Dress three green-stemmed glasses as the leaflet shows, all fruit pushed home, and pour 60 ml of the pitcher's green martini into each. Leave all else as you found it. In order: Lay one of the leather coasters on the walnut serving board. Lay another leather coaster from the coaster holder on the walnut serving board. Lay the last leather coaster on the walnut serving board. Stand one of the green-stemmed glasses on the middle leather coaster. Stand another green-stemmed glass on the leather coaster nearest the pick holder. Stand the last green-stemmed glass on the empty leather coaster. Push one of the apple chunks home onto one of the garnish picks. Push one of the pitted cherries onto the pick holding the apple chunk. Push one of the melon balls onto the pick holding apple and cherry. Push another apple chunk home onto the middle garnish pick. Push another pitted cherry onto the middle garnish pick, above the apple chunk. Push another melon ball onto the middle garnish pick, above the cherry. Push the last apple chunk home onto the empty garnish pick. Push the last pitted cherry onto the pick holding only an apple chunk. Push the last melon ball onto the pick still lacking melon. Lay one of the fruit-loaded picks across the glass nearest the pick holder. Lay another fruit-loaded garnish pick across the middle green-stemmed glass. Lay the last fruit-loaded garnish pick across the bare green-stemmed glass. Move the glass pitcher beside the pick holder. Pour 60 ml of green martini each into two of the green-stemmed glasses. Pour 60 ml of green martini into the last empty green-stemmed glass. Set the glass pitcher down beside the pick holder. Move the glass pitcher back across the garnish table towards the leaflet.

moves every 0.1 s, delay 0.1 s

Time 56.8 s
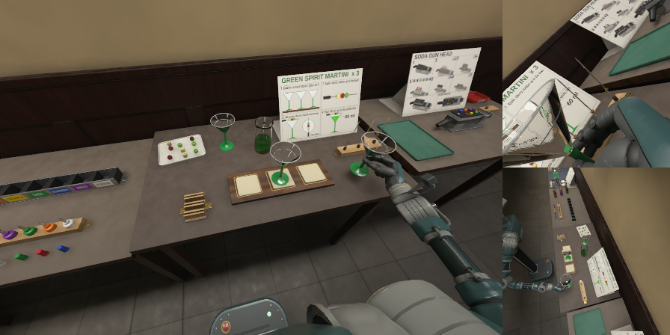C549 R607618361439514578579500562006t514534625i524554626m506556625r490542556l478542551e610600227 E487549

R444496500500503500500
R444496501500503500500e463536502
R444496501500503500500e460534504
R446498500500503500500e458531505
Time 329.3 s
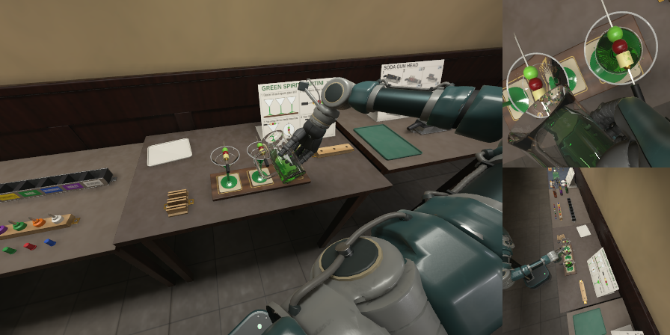C546 R527593350428552454529583548067t515509624i521591625m504592626r487592621l473588609e604530293 E462546

hold
hold
hold
hold
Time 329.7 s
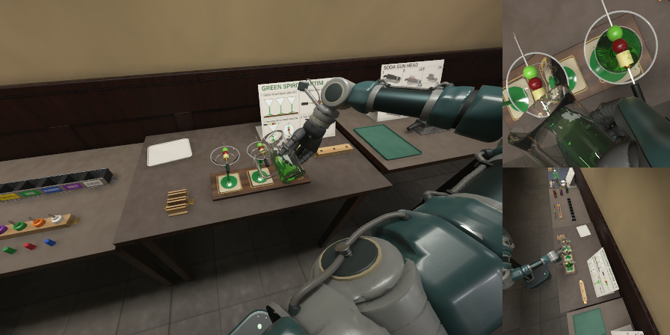C546 R527593350428552454529583548067t515509624i521591625m504592626r487592621l473588609e604530293 E462546

hold
hold
hold
hold
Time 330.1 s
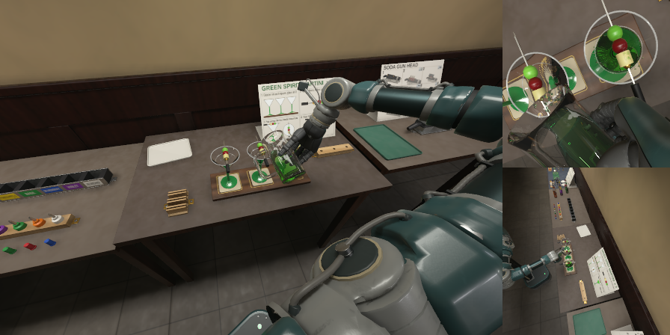C546 R527593350428552454529583548067t515509624i521591625m504592626r487592621l473588609e604530293 E462546

R500500499499500499500
R501501499497500498500
R500500499495500498500
R499498499495500498500
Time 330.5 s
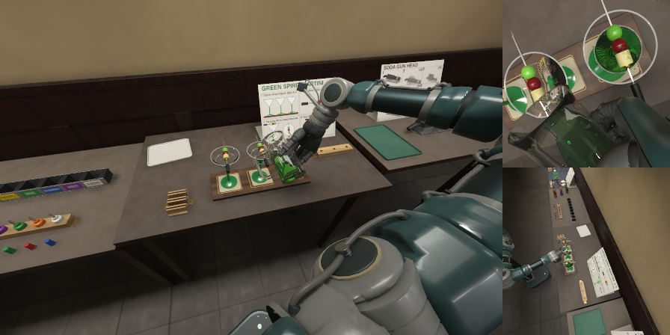C546 R527593350429552453530583546067t515509624i521591625m504592626r487592621l473588609e603531294 E462546

R499497499495500498500
R500497500495500498500
R500497500495500498500
R499496500495500498500
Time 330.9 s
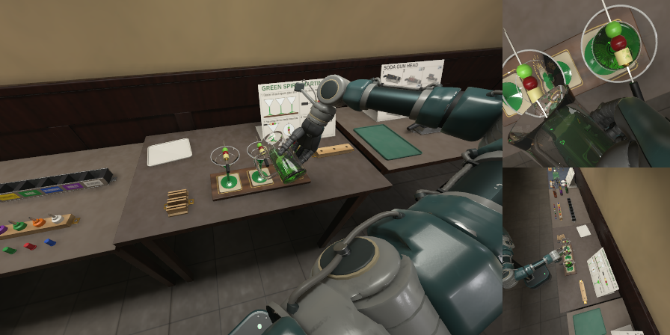C546 R527593350430551450533585540067t515509624i521591625m504592626r487592621l473588609e602534297 E462546

R499497499496500498500
R499497499497500499500
hold
hold
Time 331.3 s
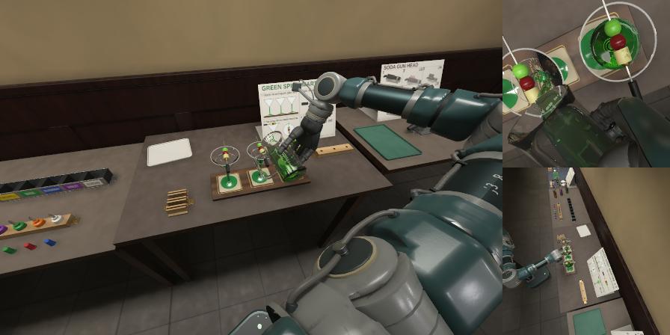C546 R527592351431550447535587536067t515509624i521591625m504592626r487592621l473588609e601536300 E462546

hold
hold
hold
hold
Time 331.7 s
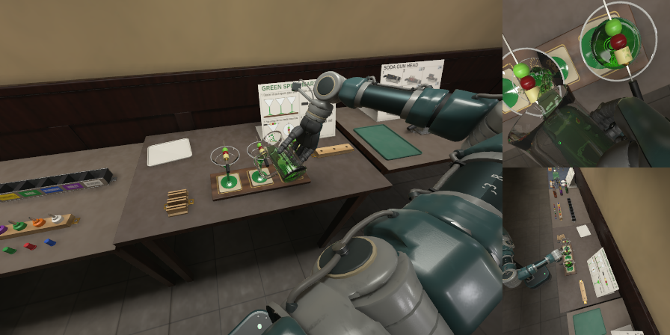C546 R527592351431549447535587535067t515509624i521591625m504592626r487592621l473588609e601537300 E462546

hold
hold
hold
hold
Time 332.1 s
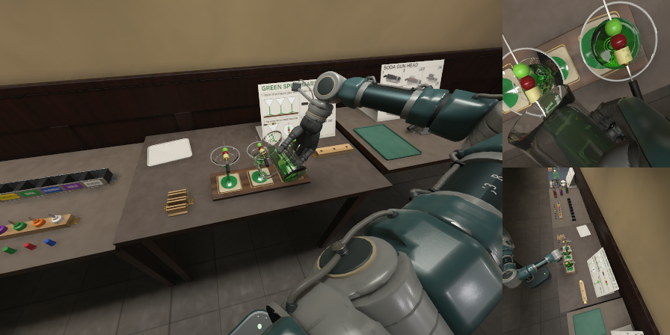C546 R527592351431549447535587535067t515509624i521591625m504592626r487592621l473588609e601537300 E462546

hold
hold
hold
hold
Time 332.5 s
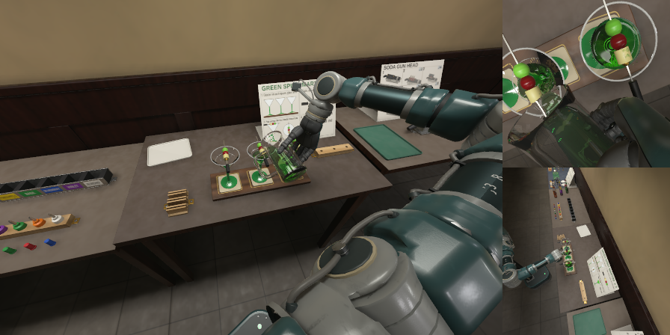C546 R527592351431549447535587535067t515509624i521591625m504592626r487592621l473588609e601537300 E462546

hold
hold
hold
hold
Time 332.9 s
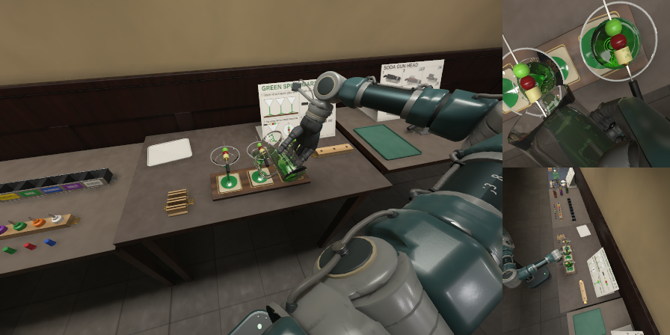C546 R527592351431549447535587535067t515509624i521591625m504592626r487592621l473588609e601537300 E462546

hold
hold
hold
hold
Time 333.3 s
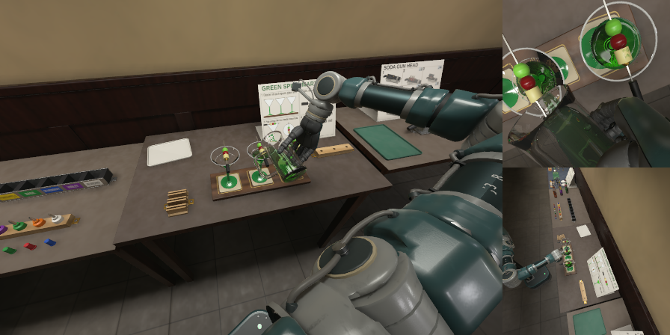C546 R527592351431549447535587535067t515509624i521591625m504592626r487592621l473588609e601537300 E462546

hold
hold
hold
hold
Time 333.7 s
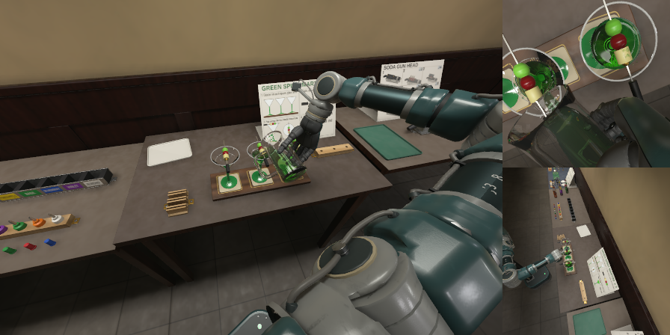C546 R527592351431549447535587535067t515509624i521591625m504592626r487592621l473588609e601537300 E462546

R500498499500500499500
R500498499499500499500
hold
hold
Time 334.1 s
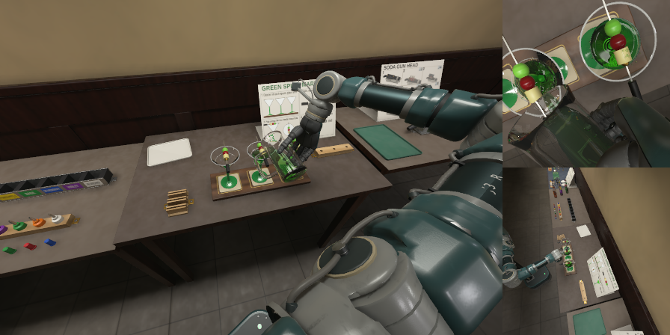C546 R527592351432550446536587535067t515509624i521591625m504592626r487592621l473588609e601537300 E462546

hold
hold
hold
hold
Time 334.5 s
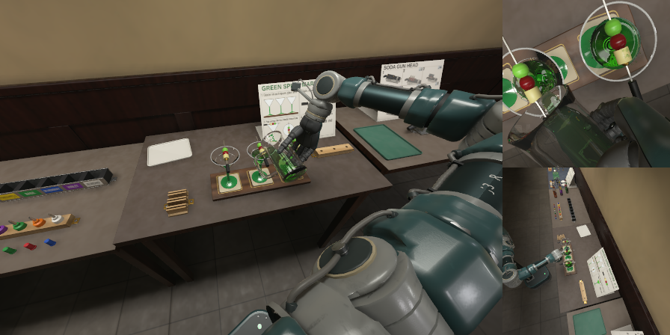C546 R527592351432549446536587534067t515509624i521591625m504592626r487592621l473588609e601537301 E462546

hold
hold
hold
hold
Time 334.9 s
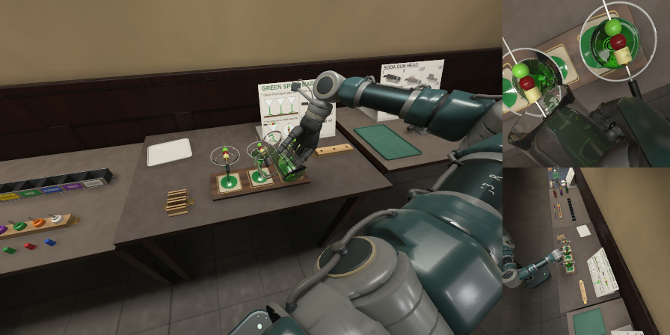C546 R527592351432549446536587534067t515509624i521591625m504592626r487592621l473588609e601537301 E462546

hold
hold
hold
hold
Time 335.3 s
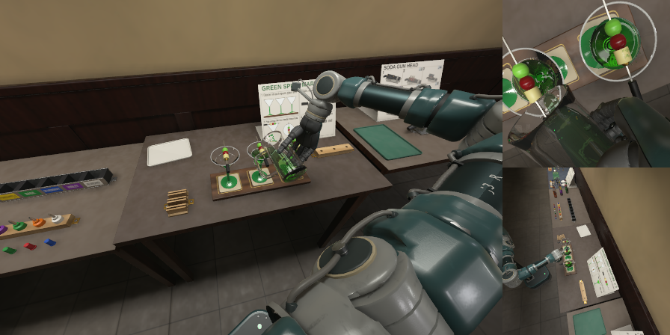C546 R527592351432549446536587534067t515509624i521591625m504592626r487592621l473588609e601537301 E462546

hold
R500499498501500500500
R501500497504500502500
R501501496508500504500
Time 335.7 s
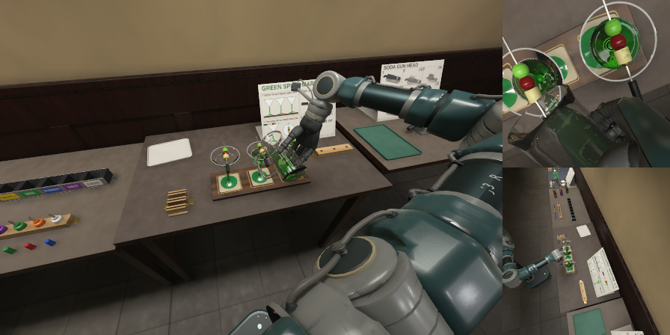C546 R527592351432550446536587535067t515509624i521591625m504592626r487592621l473588609e601537300 E462546

hold
R501498497503500501500
hold
hold
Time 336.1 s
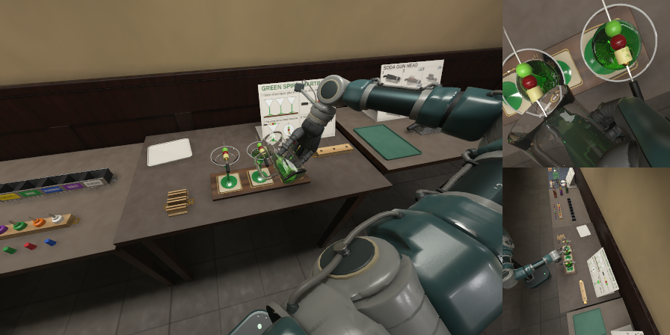C546 R527593350430551450532585541067t515509624i521591625m504592626r487592621l473588609e602533297 E462546

hold
hold
hold
hold
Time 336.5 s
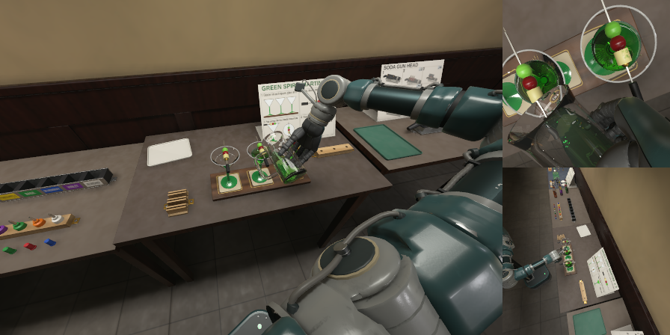C546 R527593350430551450532585542067t515509624i521591625m504592626r487592621l473588609e602533297 E462546

hold
hold
hold
hold
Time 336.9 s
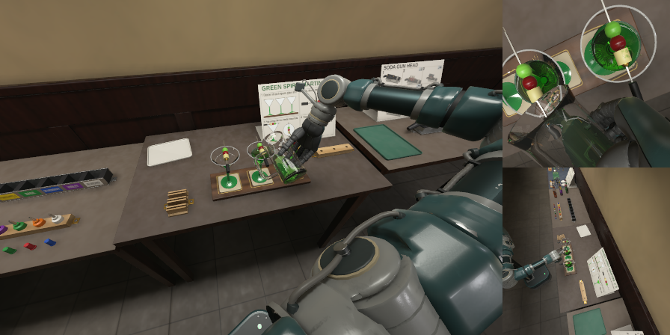C546 R527593350430551450533585542067t515509624i521591625m504592626r487592621l473588609e602533297 E462546

hold
hold
hold
hold
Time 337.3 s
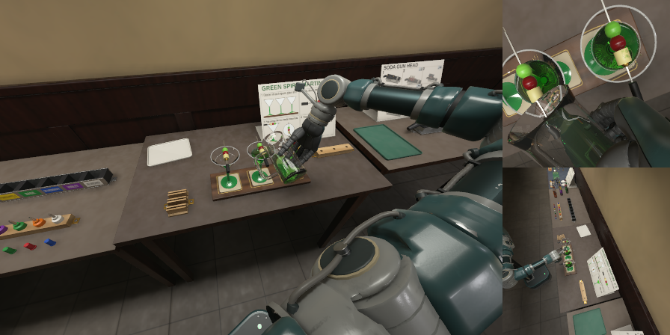C546 R527593350430551450533585542067t515509624i521591625m504592626r487592621l473588609e602533297 E462546

hold
hold
hold
R497490498503500502500
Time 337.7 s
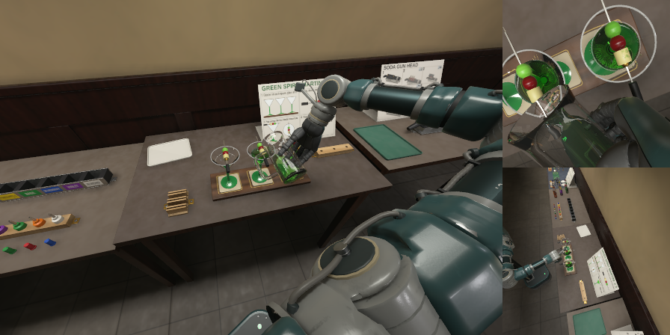C546 R527593350430551450533585542067t515509624i521591625m504592626r487592621l473588609e602533297 E462546

R493480496506500503500
R481470492506500503500
R468467490504500502500
R456476489502500501500
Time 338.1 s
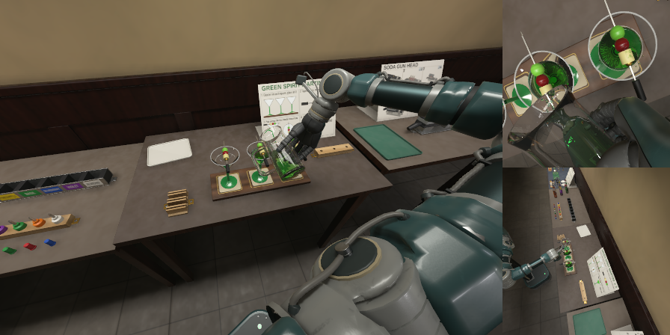C546 R524586349428552453530583547067t515509624i521591625m504592626r487592621l473588609e603531294 E462546

R451490489502500501500
R451507488
R456517489501500501500
R467524492499500500500
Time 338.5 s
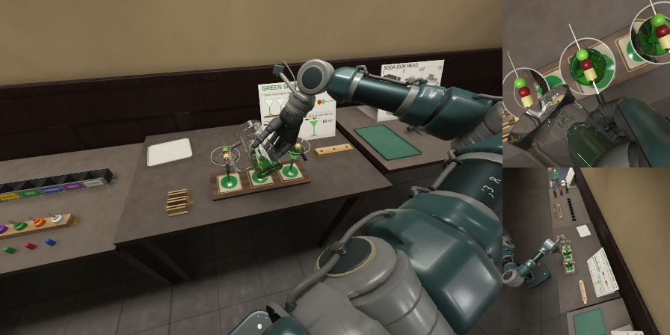C546 R505582345428553455529582550067t515509624i521591625m504592626r487592621l473588609e600541304 E462546

R477523495497500499500
R488517497493500498500
R495510499492500497500
R499504499494500497500
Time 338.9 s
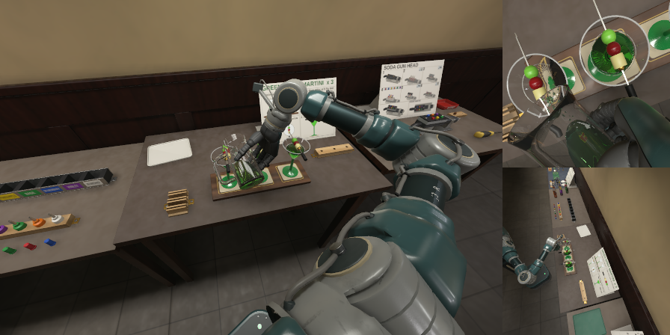C546 R495591343429552453530583546067t515509624i521591625m504592626r487592621l473588609e593562313 E462546

hold
hold
hold
hold
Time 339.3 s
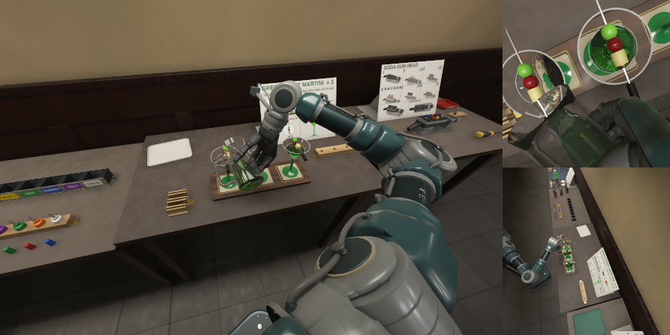C546 R495593343430551450533585542067t515509624i521591625m504592626r487592621l473588609e590566315 E462546

hold
hold
hold
hold
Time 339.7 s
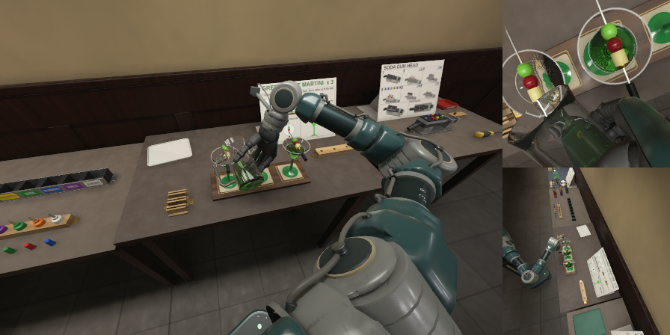C546 R495593343430551450533585542067t515509624i521591625m504592626r487592621l473588609e590566315 E462546

hold
hold
hold
hold
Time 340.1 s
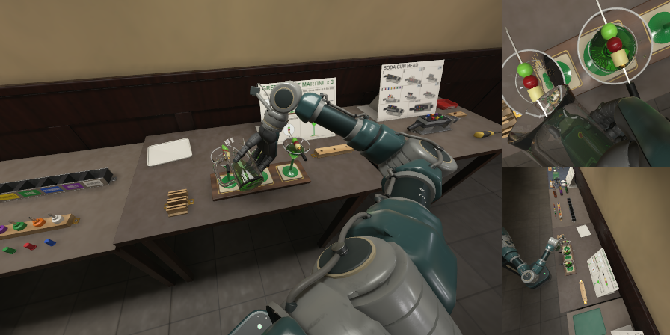C546 R495593343430551450532585542067t515509624i521591625m504592626r487592621l473588609e590566315 E462546

R499500500498500499500
R498501501496500499500
R498500501495500498500
R499497500495500497500
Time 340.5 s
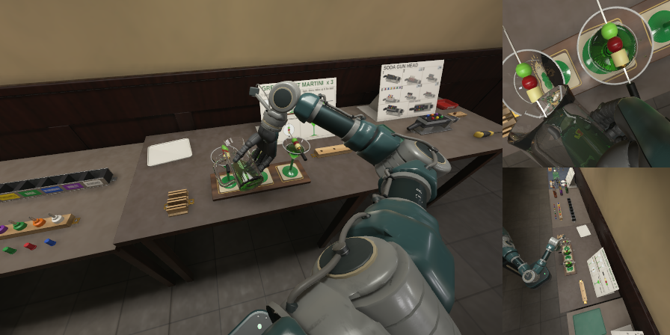C546 R495593343431551449533586539067t515509624i521591625m504592626r487592621l473588609e588568316 E462546

R499495500494500497500
R498496500494500498500
R499497500495500498500
R499497500495500498500
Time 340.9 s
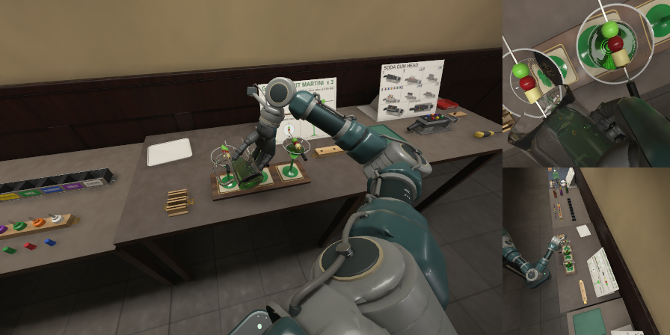C546 R494592344432549445536587533067t516509624i521591625m504592626r487592621l473588609e584572319 E462546

R500496500496500498500
R499497500497500499500
hold
hold
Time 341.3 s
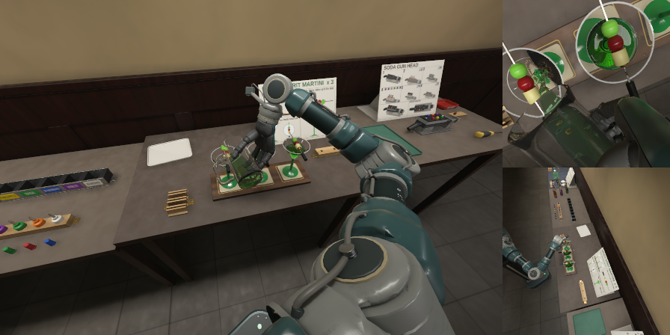C546 R494592344434547442539588528067t516509624i521591625m504592626r487592621l473588609e581574320 E462546

hold
hold
hold
hold
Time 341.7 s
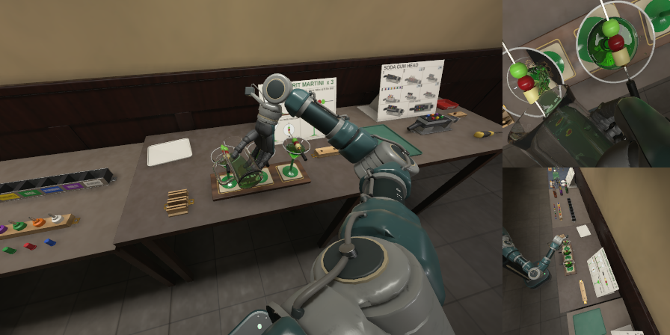C546 R494592344434547442539588527067t516509624i521591625m504592626r487592621l473588609e581574320 E462546

hold
hold
hold
hold
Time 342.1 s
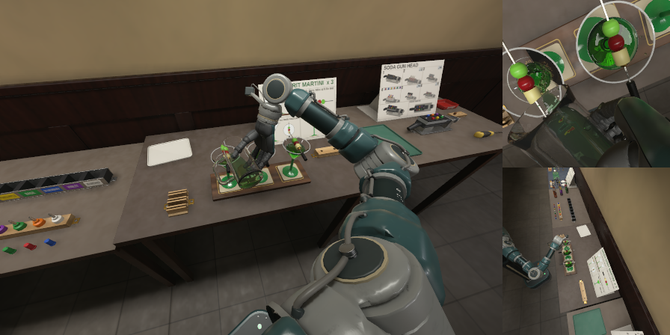C546 R494592344434547442539588527067t516509624i521591625m504592626r487592621l473588609e581574320 E462546

hold
hold
hold
hold
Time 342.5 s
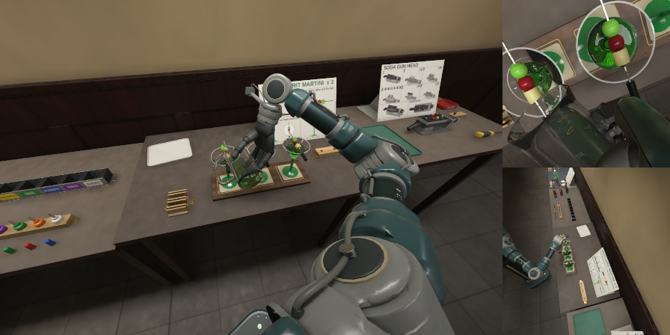C546 R494592344434547442539588527067t516509624i521591625m504592626r487592621l473588609e581574320 E462546

hold
hold
hold
hold
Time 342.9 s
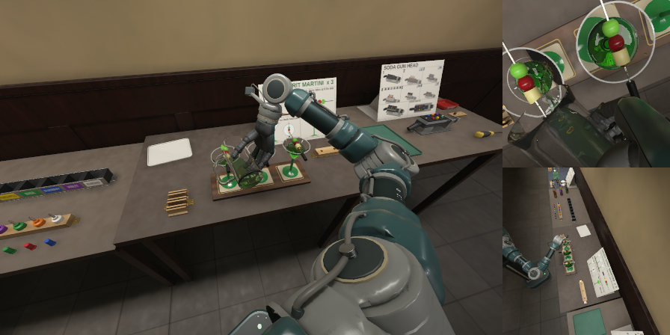C546 R494592344434547442539588527067t516509624i521591625m504592626r487592621l473588609e581574320 E462546

hold
hold
hold
hold
